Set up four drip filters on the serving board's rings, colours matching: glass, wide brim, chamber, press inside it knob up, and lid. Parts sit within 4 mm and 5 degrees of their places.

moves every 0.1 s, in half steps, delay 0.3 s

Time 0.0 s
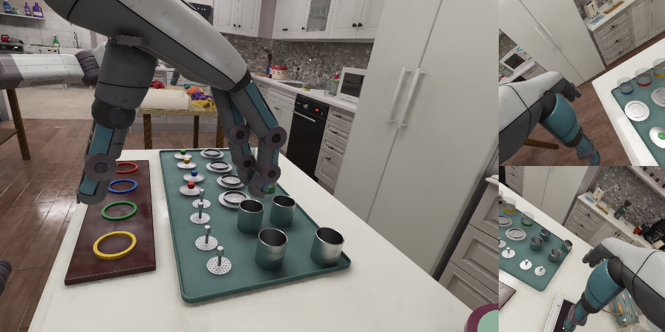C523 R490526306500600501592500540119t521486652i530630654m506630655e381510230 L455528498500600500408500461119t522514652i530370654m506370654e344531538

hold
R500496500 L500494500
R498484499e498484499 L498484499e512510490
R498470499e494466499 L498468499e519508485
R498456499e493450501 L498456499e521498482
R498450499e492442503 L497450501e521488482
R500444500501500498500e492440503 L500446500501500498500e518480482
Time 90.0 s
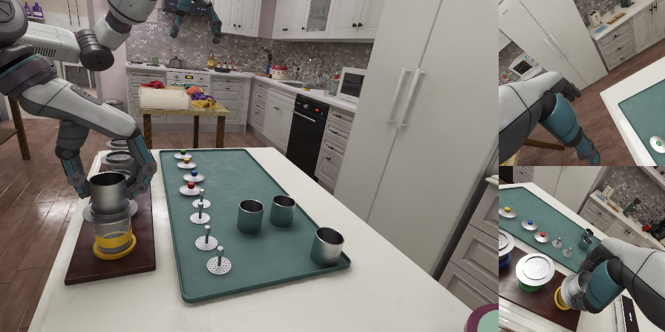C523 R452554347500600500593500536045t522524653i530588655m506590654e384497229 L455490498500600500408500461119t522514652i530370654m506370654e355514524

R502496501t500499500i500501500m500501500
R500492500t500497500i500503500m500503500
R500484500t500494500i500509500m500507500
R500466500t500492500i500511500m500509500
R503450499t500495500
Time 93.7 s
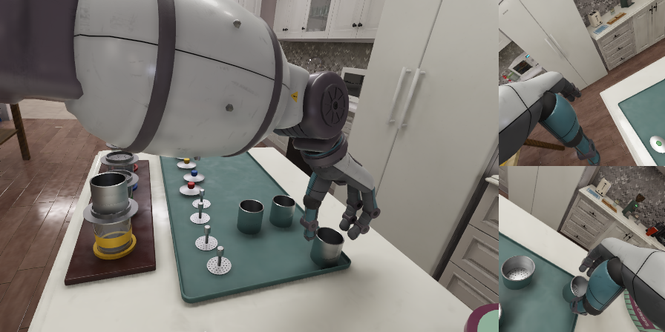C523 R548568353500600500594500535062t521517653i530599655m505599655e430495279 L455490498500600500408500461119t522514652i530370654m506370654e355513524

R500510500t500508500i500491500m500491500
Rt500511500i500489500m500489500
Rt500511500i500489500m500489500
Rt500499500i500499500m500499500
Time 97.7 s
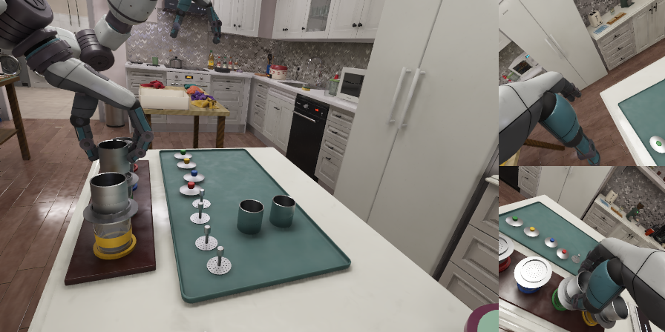C523 R442549372500600500594500535045t522524653i530589654m506589654e406488247 L455490498500600500408500461119t522514652i530370654m506370654e355514524

R500506500
R500510500
R501516498
R501520498
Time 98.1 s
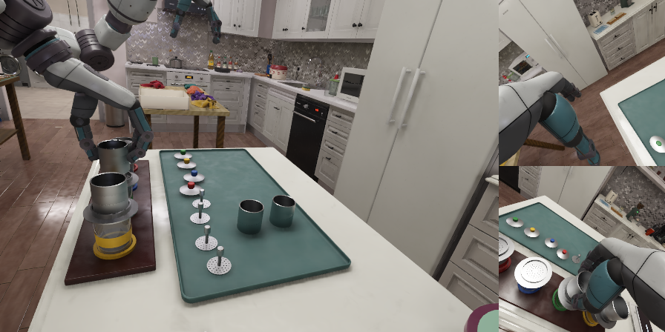C523 R442549372500600500594500535045t522524653i530589654m506589654e406488247 L455490498501600500408500461119t522514652i530370654m506370654e355514524

R498518499
R500512500
hold
R500502500
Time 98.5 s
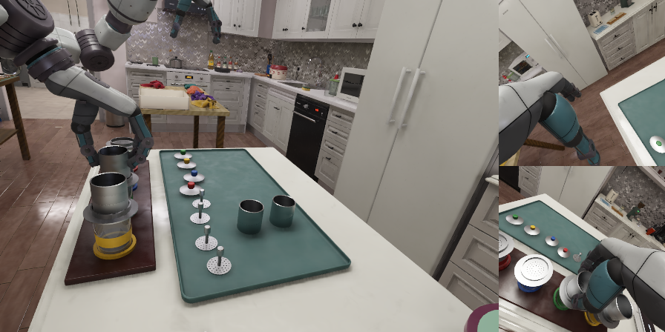C523 R442553372500600500594500535045t522524653i530589654m506589654e406489246 L455490498500600500408500461119t522514652i530370654m506370654e355514524

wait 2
R500502500t500505500i500497500m500499500
R499504502t500501500i500499500m500499500
R499504502t500499500i500501500m500501500
hold
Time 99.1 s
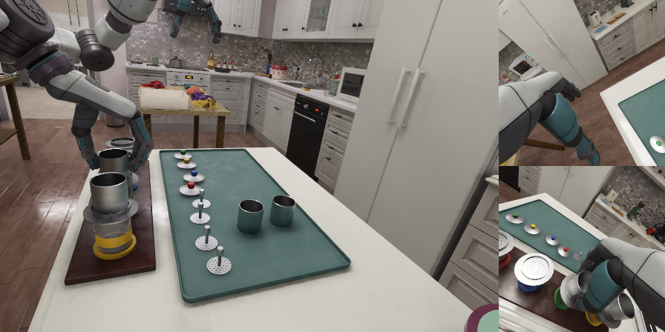C523 R442554372500600500594500535045t522524653i530589654m506589654e406489247 L455490498500600500408500461119t522514652i530370654m506370654e355514524

R500500500t500499500i500501500m500501500
R500496500t500499500i500502500m500502500
R500492500t500495500i500506500m500506500
R500484500t500492500i500510500m500510500
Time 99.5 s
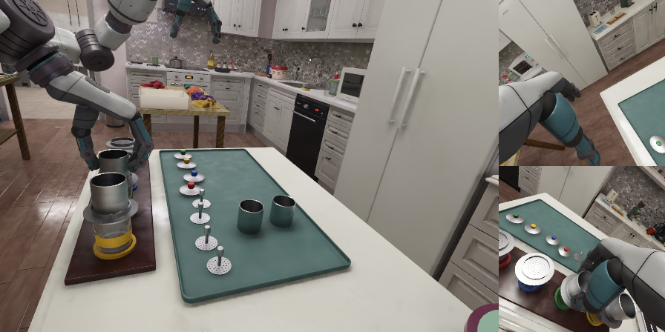C523 R442554372500600500594500535048t521522653i530590654m505590654e406490247 L455490498500600500408500461119t522514652i530370654m506370654e355514524

R500470500t500493500i500509500
R503454499t500497500
R511442501e498474504
R523442503498504499500t500503500i500498500m500498500
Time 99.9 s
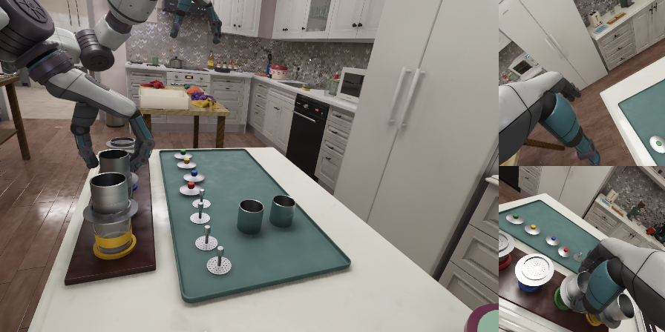C523 R442552372500600500594500535058t521518653i530595655m505596654e406489247 L455490498500600500408500461119t522514652i530370654m506370654e355514524

R554462505498508499500i500498500
R583492509499514502500t500502500
R604508511500518500500
R607518510500520500500e537494542
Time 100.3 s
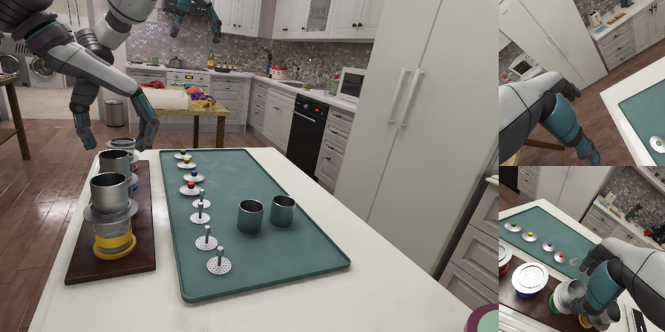C523 R444542372501600500594499535065t521515653i530601655m505601654e406485247 L455490498501600500408501461119t522514652i530370654m506370654e355513524

R605524510501522498500e535490541
R604524511501522498500e539494547
R604526511499524497500e542500553
R604530509499524497500e539498554
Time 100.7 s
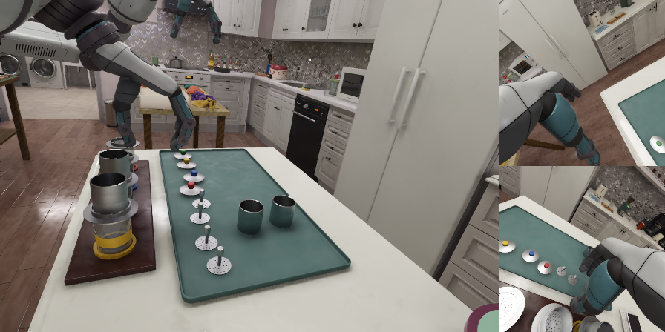C523 R463542374499600500597501523062t521517653i530599655m505599654e412484254 L455490498500600500408500461119t522514652i530370654m506370654e355513524

R604534509499526497500
R605532510499524497500
R604532511499524497500e540508561
R603534510500524496500e535508563
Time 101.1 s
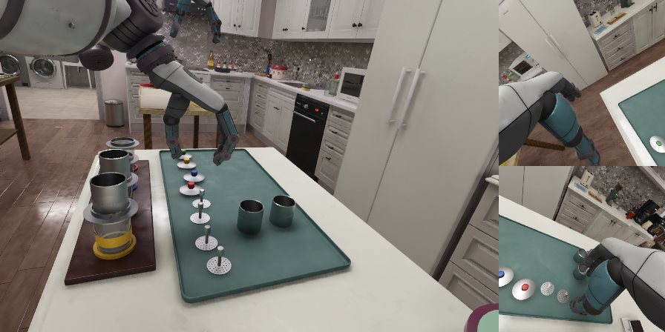C523 R484547376499600500600501507062t521517653i530599655m505599654e420483265 L455490498501600500408501461119t522514652i530370654m506370654e355513524

R603536510500522496500e536510566
R601540510499520497500e536514570
R596538509501518498500e531516566
R586536508501514498500e527516561
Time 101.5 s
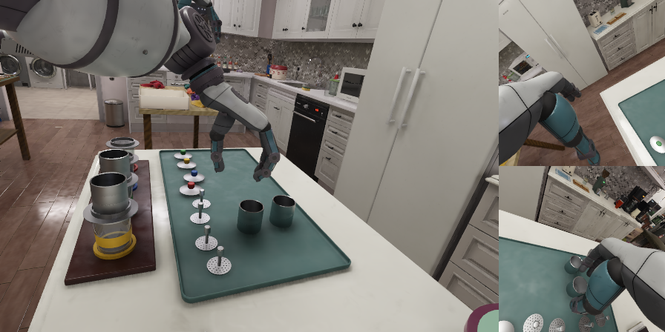C523 R506553378499600500599501490062t521517653i530599655m505599654e429484277 L455490498501600500408501461119t522514652i530370654m506370654e355513524

R561532504499508497500
R537524503500504496500
R513516500
hold
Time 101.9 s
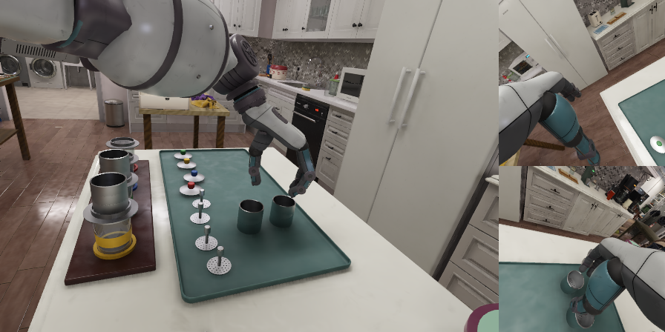C523 R525561380498600500597502477062t521517653i530599655m505599654e435487291 L455490498500600500408500461119t522514652i530370654m506370654e355514524

R500500500
hold
R500502500
R500512500
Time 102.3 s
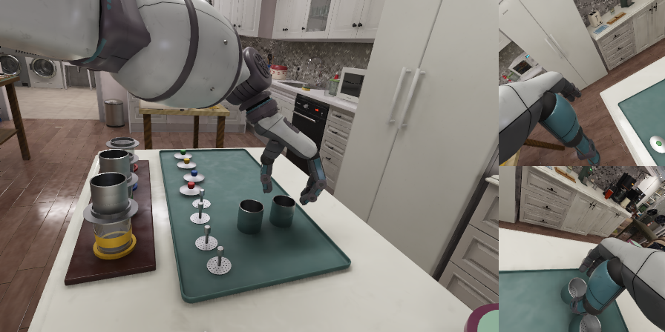C523 R530564381500600500597500476062t521517653i530599655m505599654e436489295 L455490498500600500408500461119t522514652i530370654m506370654e355513524

R497524501
R497536501
R500538500
R501534498
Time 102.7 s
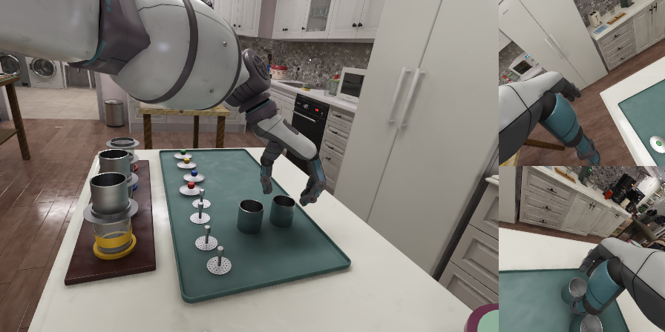C523 R530566381500600500597500476062t521517653i530599655m505599654e436489295 L455490498501600500408500461119t522514652i530370654m506370654e355513524

R500528500t500501500i500498500m500498500
R500516500t500505500i500495500m500495500
R500510500t500508500i500492500m500492500
R500504500t500511500i500490500m500490500e502492505
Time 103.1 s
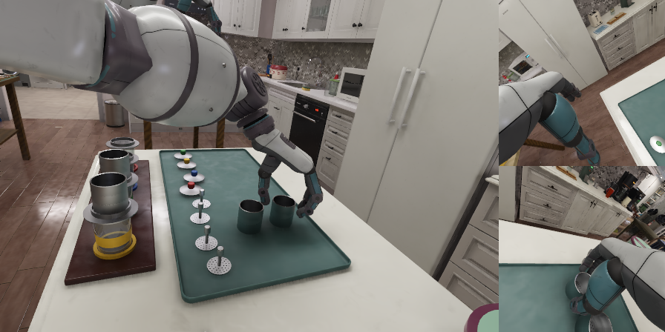C523 R530573381500600500597500476062t521517653i530599655m505599654e437493295 L455490498500600500408500461119t522514652i530370654m506370654e355513524

Rt500511500i500489500m500489500e502490505
Rt500499500i500496500m501500500
Rt500503499i500499499m500500499
Rt500508498i500498499
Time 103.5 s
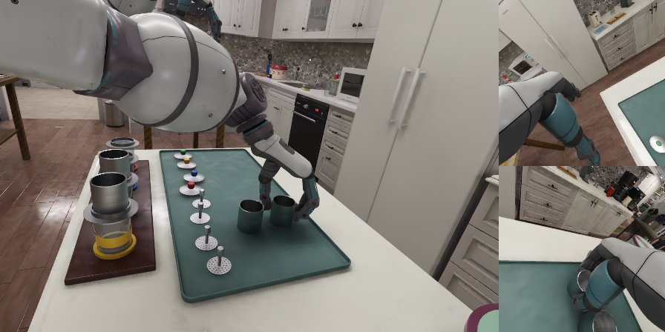C523 R530575381500600500597500476046t522524654i530591655m505590655e437494296 L455490498500600500408500461119t522514652i530370654m506370654e355513524

Rt501511498i500497499m500498499
Rt501509498
Rt501509499i500493499m500495499
R500498500
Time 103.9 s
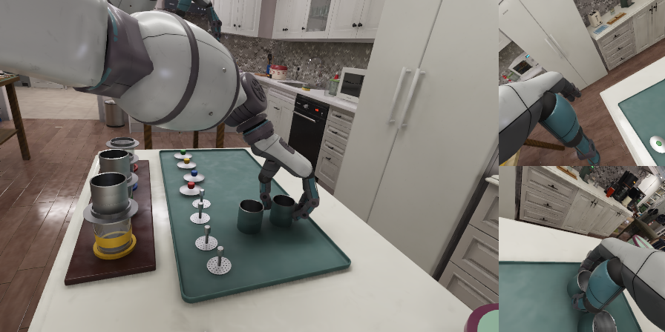C523 R530575381500600500597500476046t521524653i530590654m505591654e437493296 L455490498500600500408500461119t522514652i530370654m506370654e355513524

R500486500
R500468500
R496440503
R486418506
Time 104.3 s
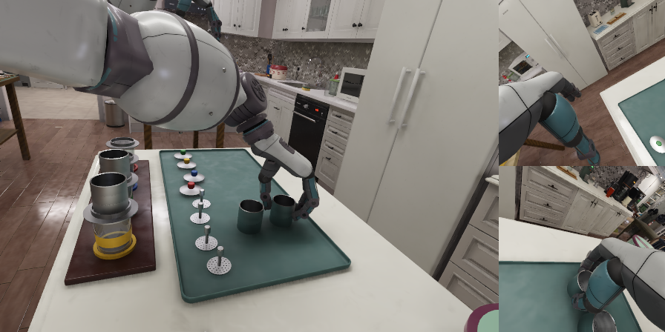C523 R530575381500600500597500476045t521524653i530589654m505590654e437493296 L455490498500600500408500461119t522514652i530370654m506370654e355513524

R459414517500496500500e490458484
R432426528499492502500
R411446537499488502500
R403462540499486502500
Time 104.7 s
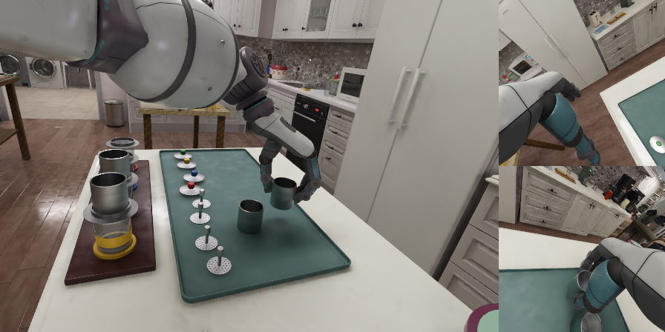C523 R528562382501600500597499476045t521524653i530589654m505590654e436489294 L455490498500600500408500461119t522514652i530370654m506370654e355513524

R400472541499484502500e490484479
R397478541499484502500e489480483
R396484541499482502500e492482489
R395488542501480503500e493488487
